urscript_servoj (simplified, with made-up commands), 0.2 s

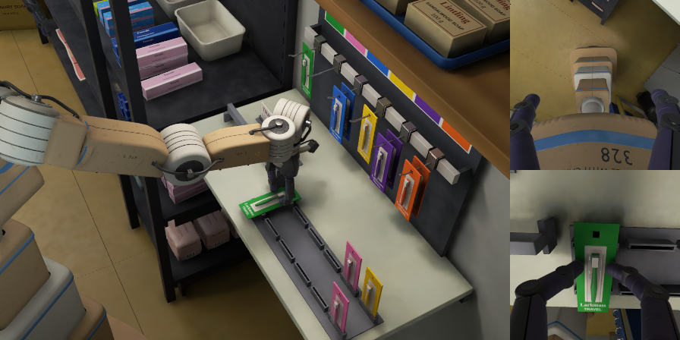R joints 46 30 30 37 -43 -95 128, 422 -556 42, -6 5 -100, -59 -81 0, 25, tips 0 -21 146, 0 20 146. L joints 161 -14 -119 82 -35 73 -63, 283 -26 437, 0 0 -100, 0 -100 0, 126, tips 0 75 146, 0 -74 147. Torso joints 607. Base. Camera -442 -917 1124, 61 30 -73, 45 -89 1
right: servoj([0.8038, 0.5236, 0.5296, 0.6401, -0.7562, -1.6643, 2.2359])
right: rq_move(205)
right: set_thumb([0.000, -0.021, 0.146])
right: set_index([0.000, 0.020, 0.146])
left: servoj([2.8080, -0.2530, -2.0854, 1.4360, -0.6174, 1.2671, -1.1006])
left: rq_move(0)
left: set_thumb([0.000, 0.075, 0.146])
left: set_index([0.000, -0.074, 0.147])
set_torso([0.607])
set_base([0.000, 0.000, 0.0000])

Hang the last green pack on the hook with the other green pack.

right: servoj([0.8034, 0.5235, 0.5291, 0.6400, -0.7556, -1.6631, 2.2354])
right: rq_move(225)
right: set_thumb([0.000, -0.016, 0.146])
right: set_index([0.000, 0.015, 0.146])
left: servoj([2.8077, -0.2540, -2.0858, 1.4349, -0.6172, 1.2676, -1.1007])
set_base([0.000, 0.000, -0.0002])
